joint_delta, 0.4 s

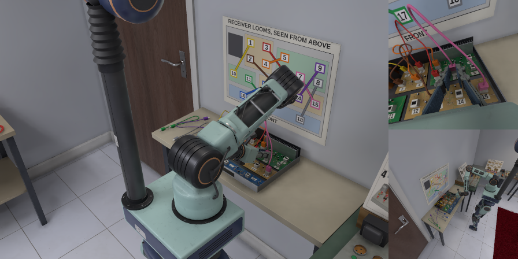R joints 2 74 36 122 -155 80 -31, 551 199 59, 85 0 -52, 0 -100 0, 18. Torso joints 445. Base. Camera -427 -572 991, 52 65 -55, 75 -66 -6

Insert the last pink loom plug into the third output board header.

R497509494490495497502482 B500500500
